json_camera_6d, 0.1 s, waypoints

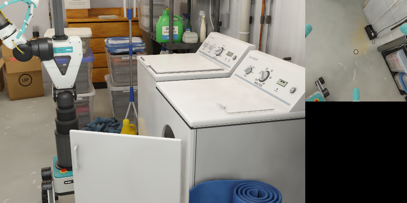R -651 -341 1675, -45 86 -24, -79 -26 56, 175, tips 0 -96 200, 83 48 200, -83 48 200. Base. Camera 1515, 0 -95 -32
{"arm": {"position": [-0.651, -0.341, 1.675], "rotation": [-0.413, -0.445, -0.794, -0.789, -0.261, 0.557], "gripper": 0.175, "thumb": [0.000, -0.096, 0.200], "index": [0.083, 0.048, 0.200], "middle": [-0.083, 0.048, 0.200]}, "base": [0.000, 0.000, 0.000]}

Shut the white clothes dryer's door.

{"arm": {"position": [-0.651, -0.341, 1.675], "rotation": [-0.413, -0.445, -0.794, -0.789, -0.261, 0.557], "gripper": 0.175, "thumb": [0.000, -0.096, 0.200], "index": [0.083, 0.048, 0.200], "middle": [-0.083, 0.048, 0.200]}, "base": [0.000, 0.000, 0.000]}
